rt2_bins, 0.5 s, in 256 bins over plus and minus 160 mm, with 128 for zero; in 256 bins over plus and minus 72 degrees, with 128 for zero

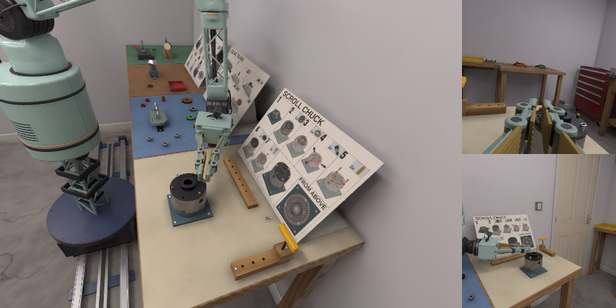R -201 -762 977, -97 -21 -11, -21 98 0, 8. Base. Camera -640 -920 1419, 77 15 -62, 27 -96 9

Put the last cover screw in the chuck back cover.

0 128 128 128 128 128 128 228 128 128 128
